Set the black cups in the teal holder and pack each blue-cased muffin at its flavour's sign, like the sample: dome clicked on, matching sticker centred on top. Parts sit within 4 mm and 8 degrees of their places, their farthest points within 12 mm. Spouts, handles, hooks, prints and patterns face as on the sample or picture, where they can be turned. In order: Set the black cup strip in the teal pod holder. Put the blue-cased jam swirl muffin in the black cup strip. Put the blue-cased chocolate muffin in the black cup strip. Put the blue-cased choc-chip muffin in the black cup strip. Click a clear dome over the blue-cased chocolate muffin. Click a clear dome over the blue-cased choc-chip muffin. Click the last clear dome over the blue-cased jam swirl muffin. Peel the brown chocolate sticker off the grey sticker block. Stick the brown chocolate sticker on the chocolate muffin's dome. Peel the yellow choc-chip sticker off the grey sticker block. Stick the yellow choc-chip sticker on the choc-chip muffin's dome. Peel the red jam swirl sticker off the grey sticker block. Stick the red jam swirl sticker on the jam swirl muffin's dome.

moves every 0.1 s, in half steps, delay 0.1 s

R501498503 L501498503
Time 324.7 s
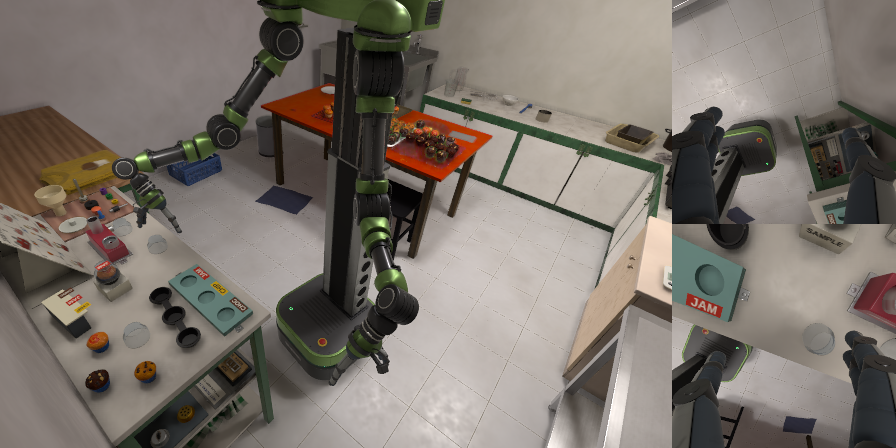C539 R344717498498600494402499519126t500425646i512574647m488574647e402643547 L523717365499600497410498457126t500575645i512426647m488426647e531658461

B501500503
B504501510
B508502521
B512504532
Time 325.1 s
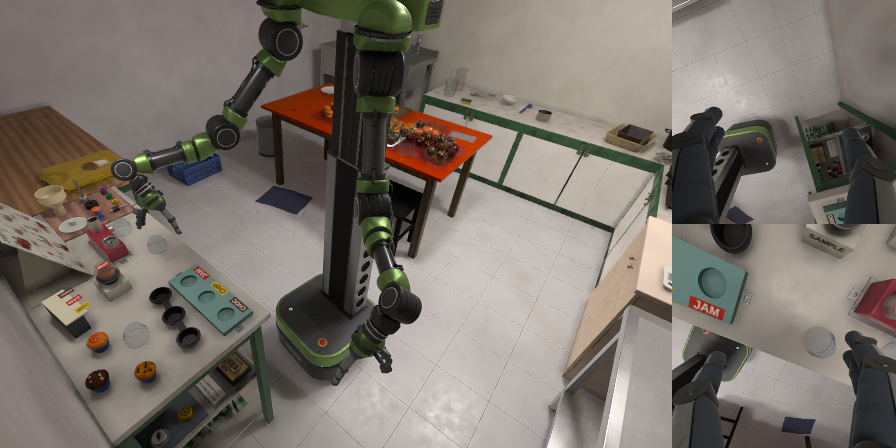C539 R345716495498600494401499517126t500425646i512574647m488574647e402643545 L526716365499600497411498455126t500575645i512426647m488426647e532658460

B516505542
B520506551
B523507559
B525509566
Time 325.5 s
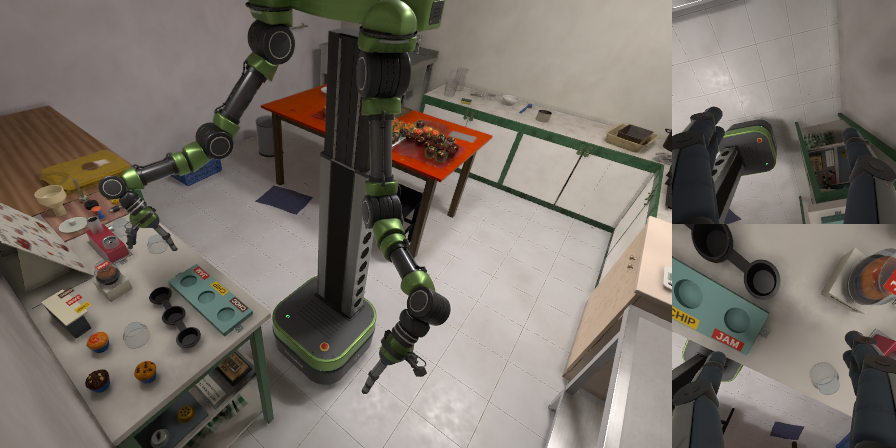C539 R349717468499600494400499504126t500425646i512574647m488574647e399642528 L545716362500600497417498444126t500575645i512426647m488426647e538657458

B527510572
B529510578
B530510581
B531511583
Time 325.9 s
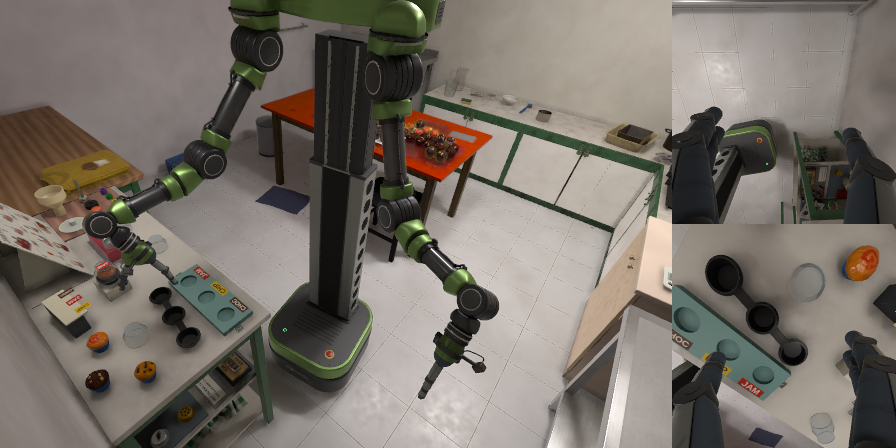C539 R365717425500600494402499482126t500425646i512574647m488574647e401643496 L579716364500600497431498428126t500575645i512426647m488426647e551657456

B531511583
B530511582
B529510579
B528510575
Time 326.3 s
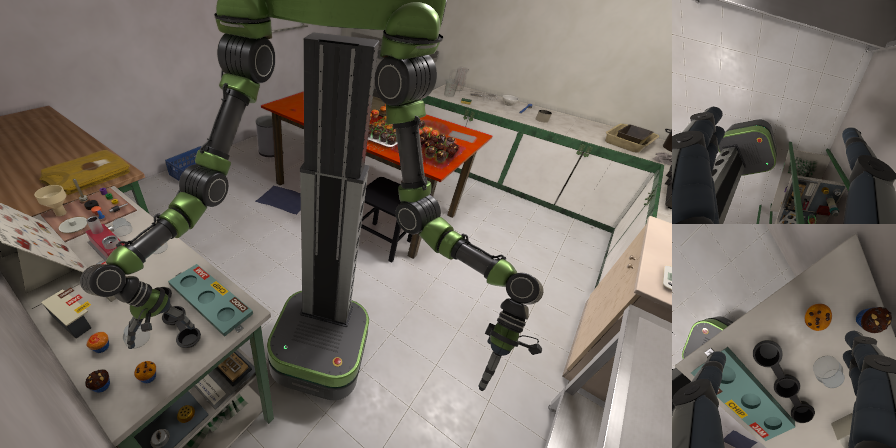C539 R392717383501600494409499459126t500425646i512574647m488574647e410643460 L615717375501600497450498413126t500575645i512426647m488426647e566657458

B527509570
B524508564
B521506556
B517505548
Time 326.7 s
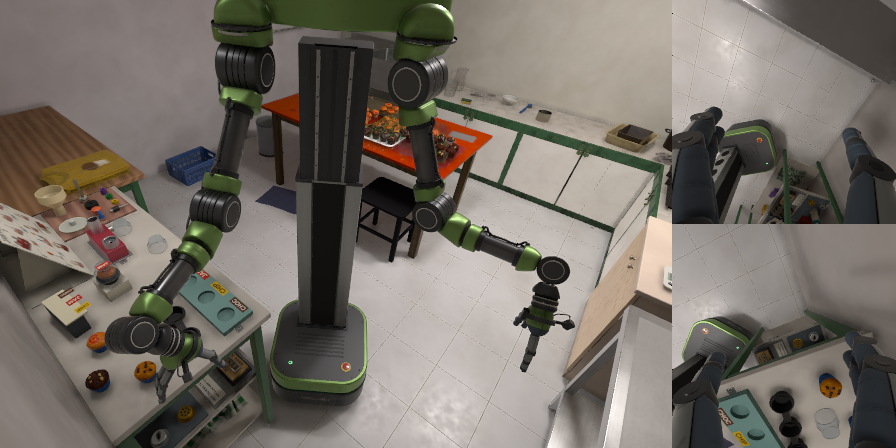C539 R423717353502600495418499442126t500425646i512574647m488574647e425643432 L642717390501600497469498405126t500575645i512426647m488426647e578658462

B514504538
B511503528
B507502517
hold
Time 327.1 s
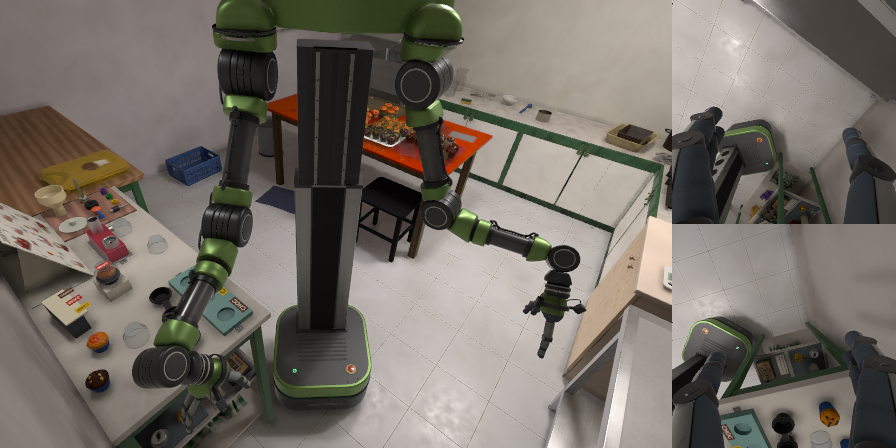C539 R440716341503600495425499434126t500425646i512574647m488574647e436643418 L655717400501600497478498402126t500575645i512426647m488426647e584658465

hold
hold
hold
hold
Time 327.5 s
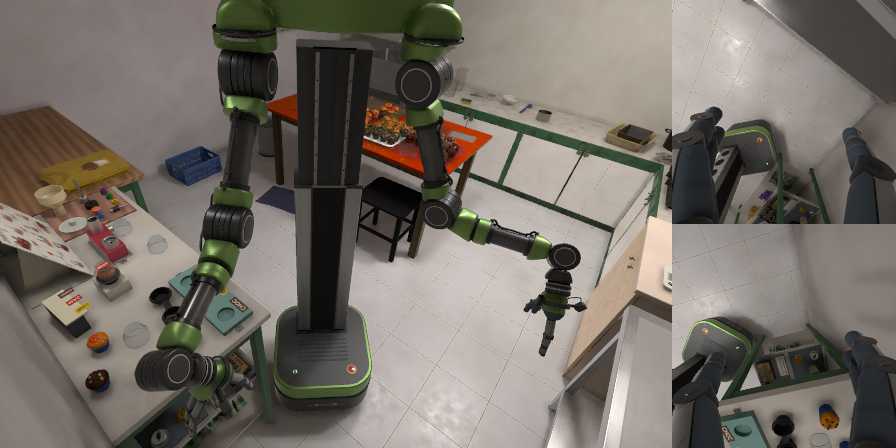C539 R441716341503600495425499434126t500425646i512574647m488574647e437643416 L655716401502600497479498402126t500575645i512426647m488426647e585658465

hold
R483500506498506500500t500505500i500495500m500495500
R464498513496514499500t500512500i500488500m500488500
R434500526493526497500
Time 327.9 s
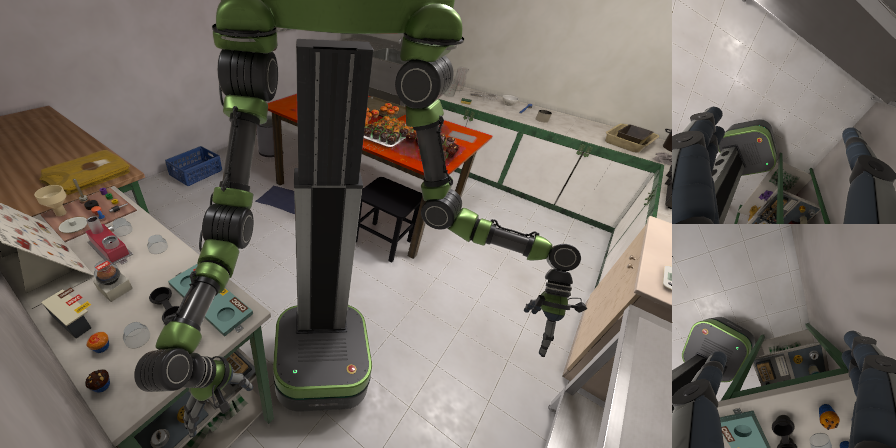C539 R440717341503600494424498435126t500428646i512571647m488571647e437643416 L655717400502600497479498402126t500575645i512426647m488426647e585657465

R413500536491534498500t500511499i500490499m500490499
R395504544489542498500t500511499i500489499m500489499
R390506551489546498500t500511500i500489500m500489500
R389508557489548498500t500512500i500488500m500488500
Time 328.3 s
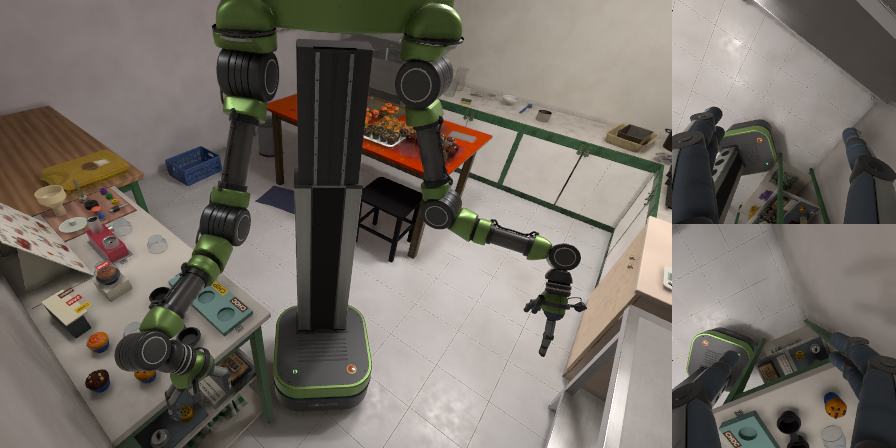C539 R427717345503599489414497450096t500443645i512556646m488556646e433648424 L655716401502600497479498402126t500575645i512426647m488426647e585658465

R392510562489548498500t500506501i500495501m500495501
R395512568487548498500t500502500i500497500m500497500
R400514573487548498500t500504500i500497500m500497500
R404516578488548500500t500513499i500490500m500490500
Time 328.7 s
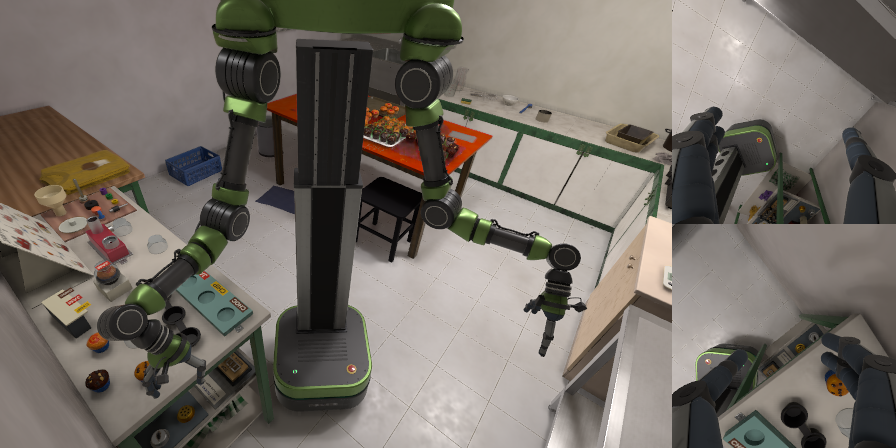C539 R409719355500598483403496475081t500450646i512549647m488549647e429654436 L655716400502600497479498402126t500575645i512426647m488426647e585657465

R411518583490548500500t500503500i500498500m500498500
R418522588490548500500t500499500
R423524593490548500500
R432528597490548500500t500497500
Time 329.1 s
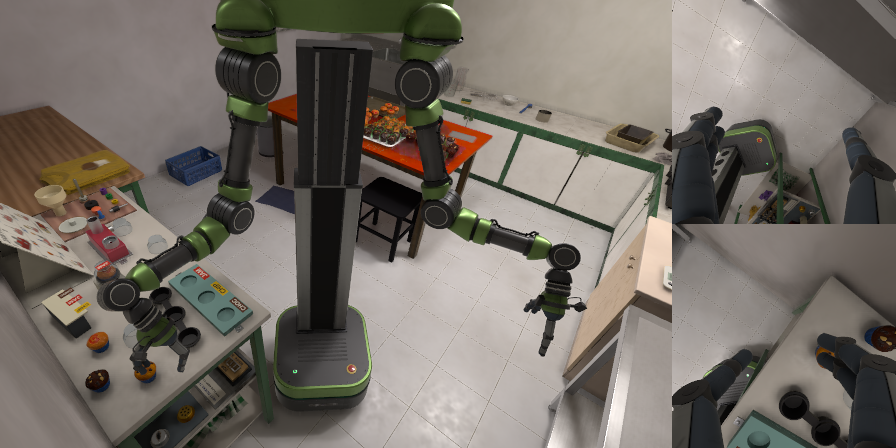C539 R395722367495597477400496501073t500455646i512545647m488545647e429659450 L655716400502600497479498402126t500575645i512426647m488426647e585657465

R438530600490548502500
R447532604490548502500
R456534607490548502500
R465538609490550502500
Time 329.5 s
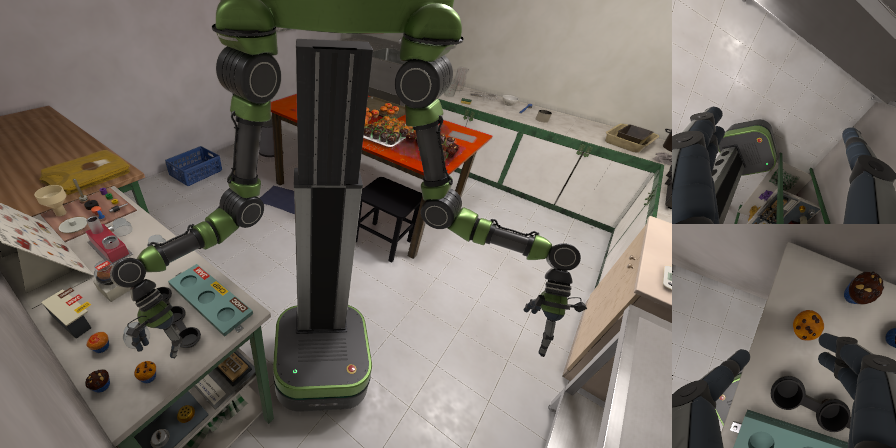C539 R386726381490596474403496524075t500453646i512546647m488546647e434662462 L655716400502600497479498402126t500575645i512426647m488426647e585657465

R475540609490550502500
R485544609490550502500
R493546607490548502500
R500548604493546504500
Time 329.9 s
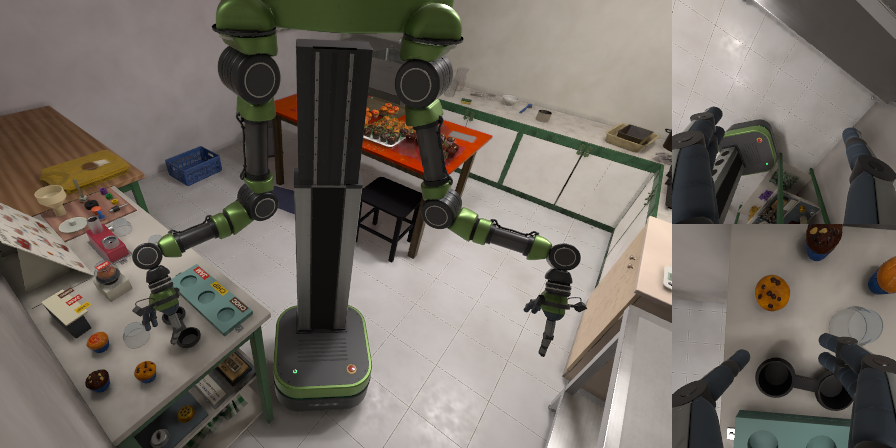C539 R381733400481594473415498552076t500453646i512546647m488546647e443664473 L655716400502600497479498402126t500575645i512426647m488426647e585657465

R507546596493544504500
R511540577495536503500
R509530557496528501500
R507518535
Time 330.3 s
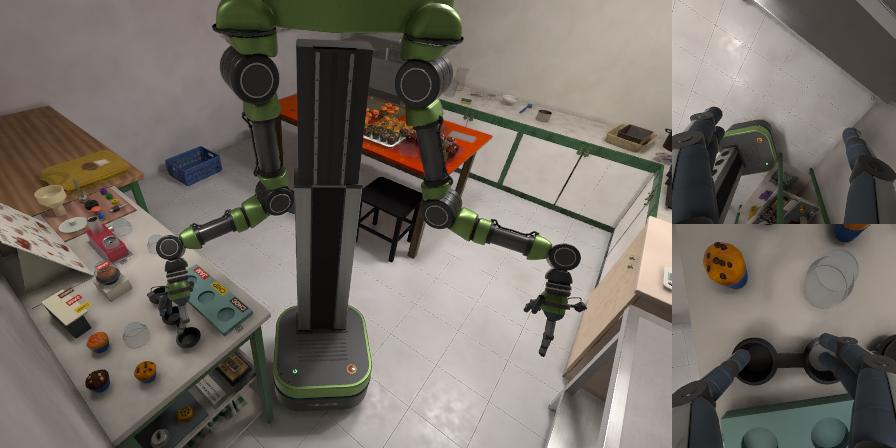C539 R382740414474593474429500570076t500453646i512546647m488546647e455663480 L655717400502600497479498402126t500575645i512426647m488426647e585657465

hold
R500504508
hold
hold
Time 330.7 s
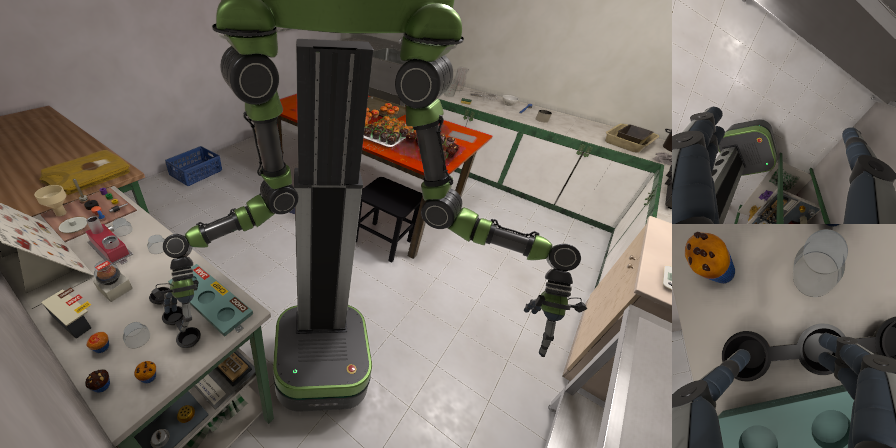C539 R382742417473593475433500574076t500453646i512546647m488546647e459663481 L655717400502600497479498402126t500575645i512426647m488426647e585657465

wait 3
R498500502
hold
hold
R499512504
R499526504
R499542504498498500500
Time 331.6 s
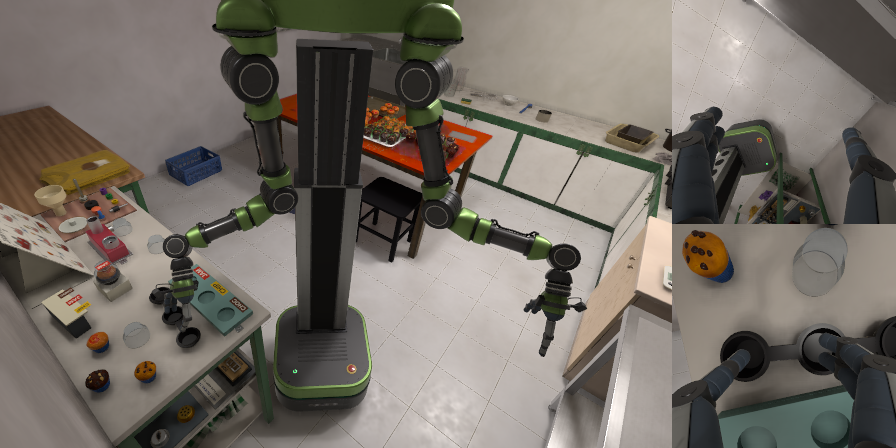C539 R382743418473593475432500574076t500453646i512546647m488546647e459663481 L655717400502600497479498402126t500575645i512426647m488426647e585657465

R499550504
R500548502
R498538502
R500524502
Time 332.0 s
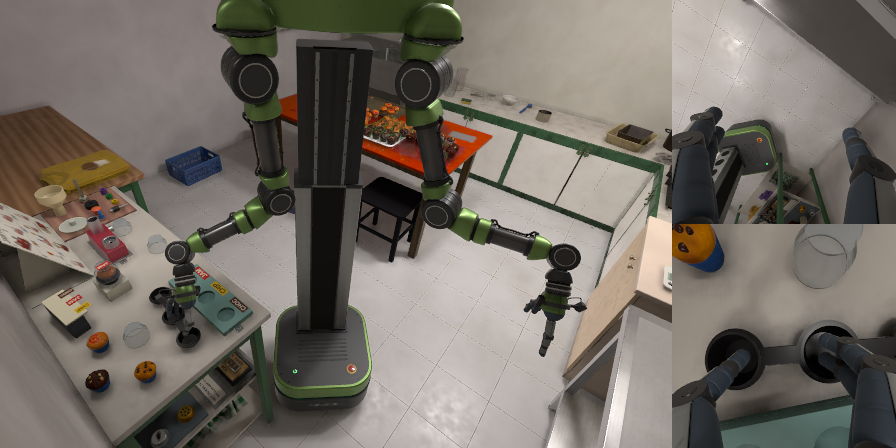C539 R382750418473593474432500573076t500453646i512546647m488546647e456663480 L655717400502600497479498402126t500575645i512426647m488426647e585657465

hold
hold
hold
hold
Rt500508500i500492500m500492500
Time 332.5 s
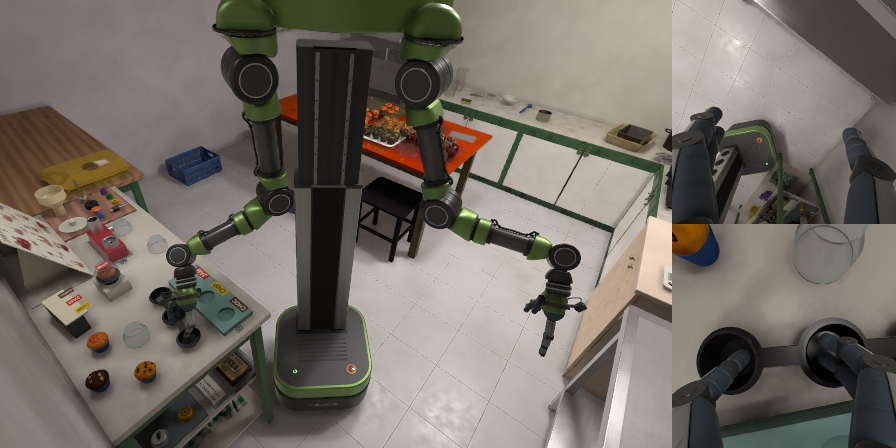C539 R383752418473593474432500573076t500453646i512546647m488546647e455663480 L655717400502600497479498402126t500575645i512426647m488426647e585657465

Rt500512500i500488500m500488500
Rt500512500i500488500m500488500
Rt500512500i500488500m500488500
Rt500502500i500499500m500499500
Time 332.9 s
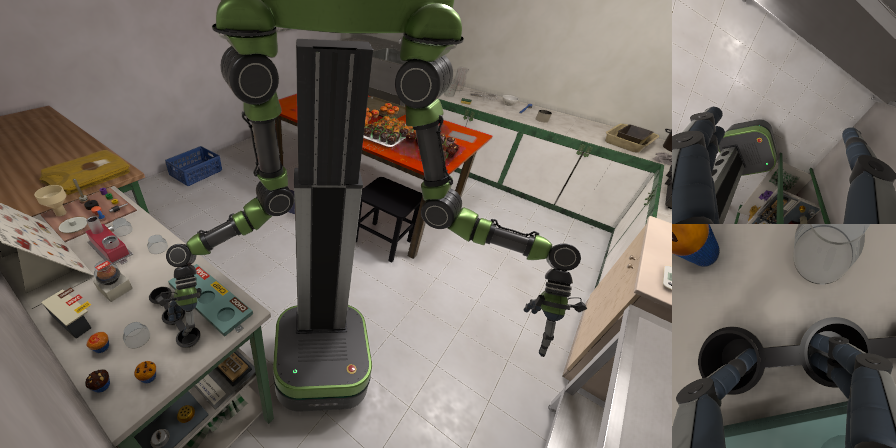C539 R383752418473593474432500573057t500463646i512537647m488536647e455663480 L655717400502600497479498402126t500575645i512426647m488426647e585657465

Rt500505499i500497499m500498499
Rt500508498i500495499m500495499
hold
Rt500509498i500491499m500492499
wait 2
R498480502
R503460505500498500500
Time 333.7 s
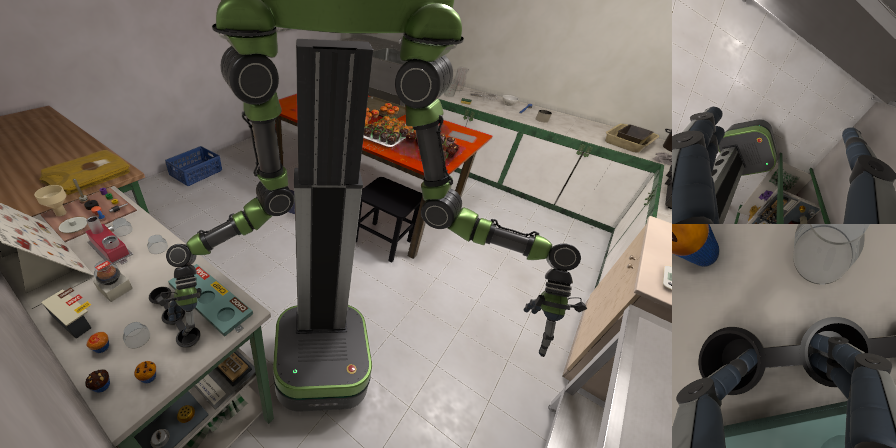C539 R383752418473593474432500573055t500464645i512536647m488536647e455663480 L655717400502600497479498402126t500575645i512426647m488426647e585657465

R518436521500494500500
R540424539500492500500
R566432564500488500500
R586450583500488500500
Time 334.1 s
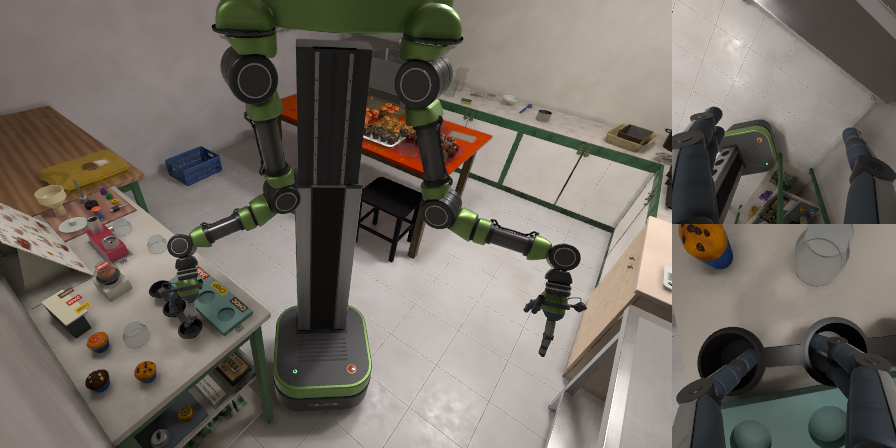C539 R386743421473593473430500571055t500464645i512536647m488536647e461662482 L655716400502600497479498402126t500575645i512426647m488426647e585657465

R596478591500486500500
R593498587500486500500
R573518569500488500500
R548530545
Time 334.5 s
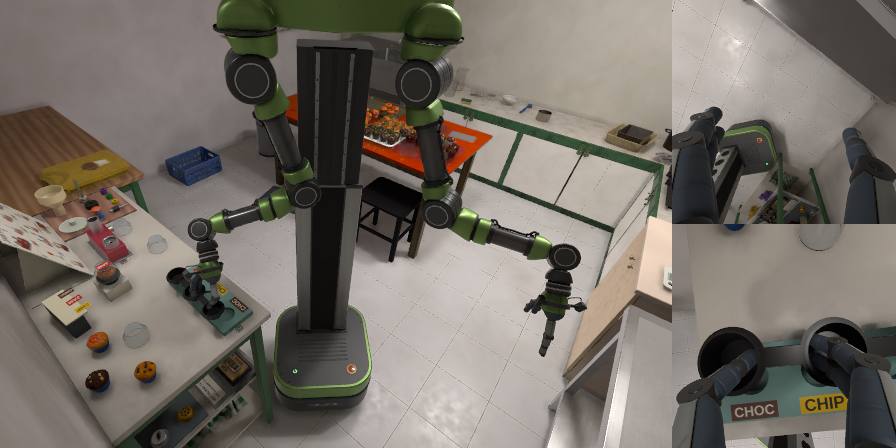C539 R401739435475592471425500566055t500464645i512536647m488536647e477658484 L655717401502600497479498402126t500575645i512426647m488426647e585657465

R523528524502496500500
R509518513502498500500
hold
hold
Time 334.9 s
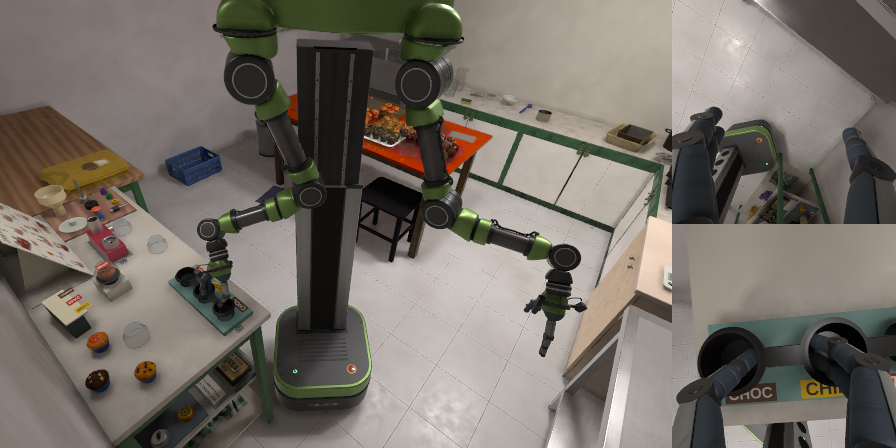C539 R405742439476593471423500564055t500464645i512536647m488536647e482656482 L655717400502600497479498402126t500575645i512426647m488426647e585657465

hold
hold
R496518503
R495534503500502500500
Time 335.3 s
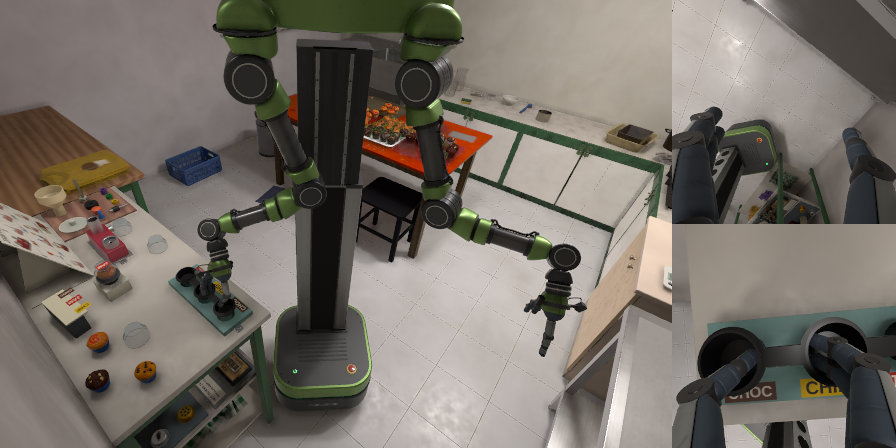C539 R406743439476593471423500563055t500464645i512536647m488536647e482656482 L655717400502600497479498402126t500575645i512426647m488426647e585657465

R495542503
R496538503
R496524503
R498512502
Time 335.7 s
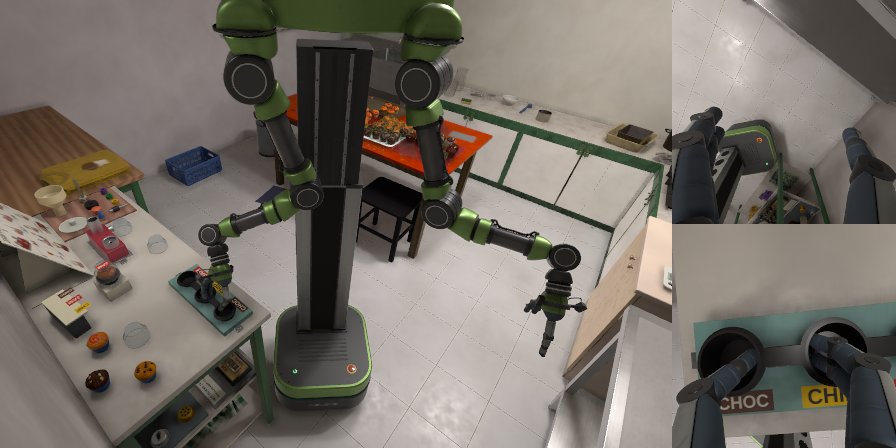C539 R405748439476593471423500564055t500464645i512536647m488536647e480657481 L655717400502600497479498402126t500575645i512426647m488426647e585657465

hold
hold
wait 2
Rt500504499i500496499m500496499
Rt500500499i500500501m500499500
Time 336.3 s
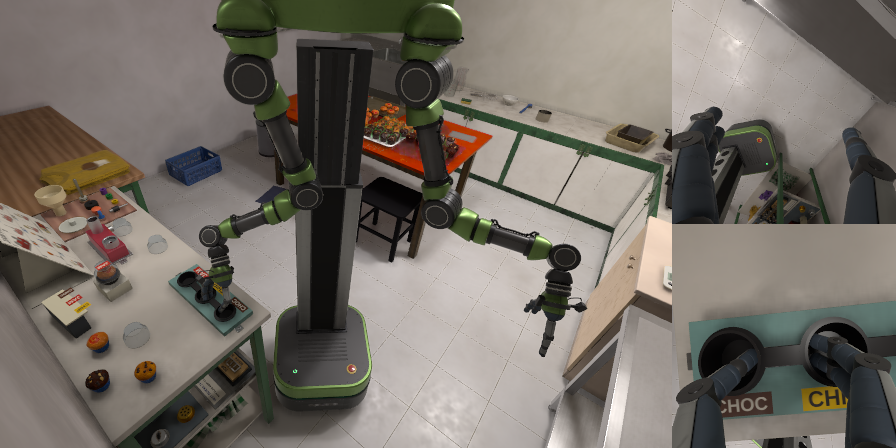C539 R405750439475593471423499564055t500464645i512536647m488536647e479657481 L655717400502600497479498402126t500575645i512426647m488426647e585657465

Rt500499500i500502500m500502500
Rt500498500i500503500m500503500
Rt500496501i500504500m500504500
Rt500496500i500504500m500504500
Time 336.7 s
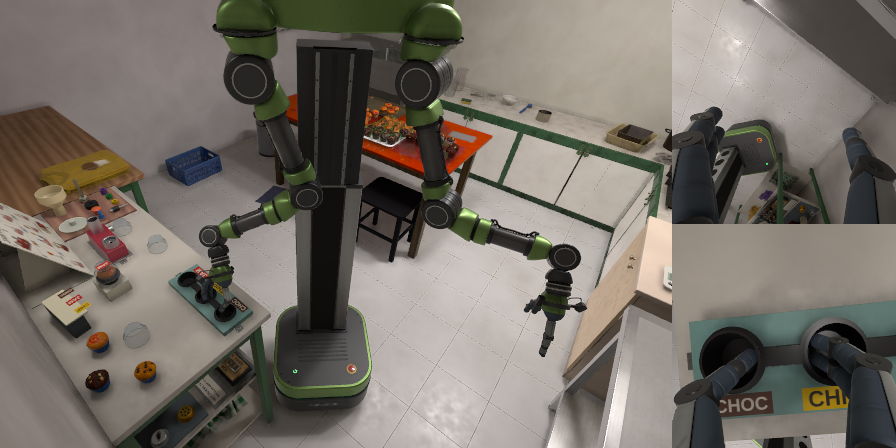C539 R405750439476593471423500564058t500462645i512537647m488538647e479657481 L655717400502600497479498402126t500575645i512426647m488426647e585657465

Rt500497500
Rm500501500
R498492502
R498474502
R494454499
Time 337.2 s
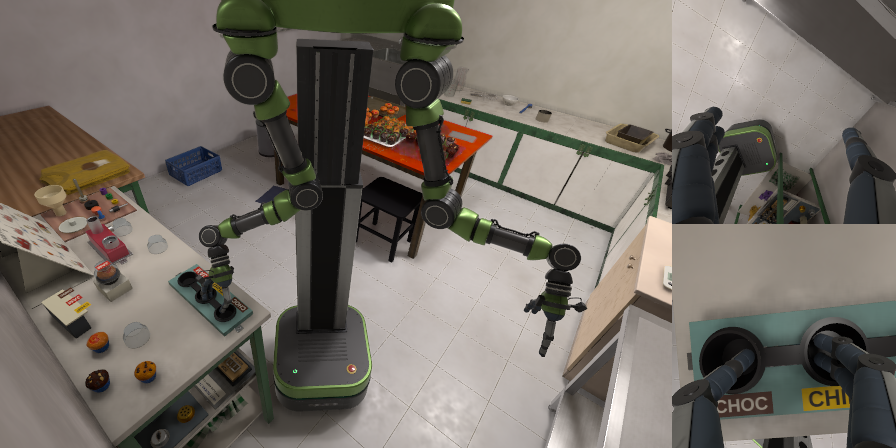C539 R405750439476593471423500564065t500459645i512541647m488541647e479657481 L655717400502600497479498402126t500575645i512426647m488426647e585657465

R487438496498504500500
R464432485496508503500
R433436469496512503500
R401448453495514503500
